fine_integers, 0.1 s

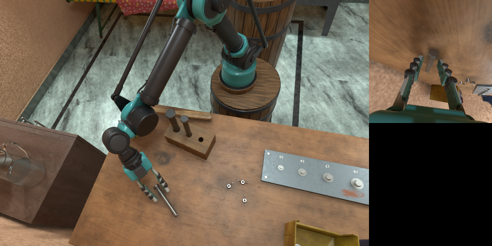R 888 -221 25, 36 47 -80, -79 61 0, 40. Camera 966 17 803, -41 -25 -88, -27 95 -15
88805,-22136,2479,-11269,22794,3736,3982

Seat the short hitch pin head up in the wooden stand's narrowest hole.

88869,-22135,2529,-11274,22803,3754,0
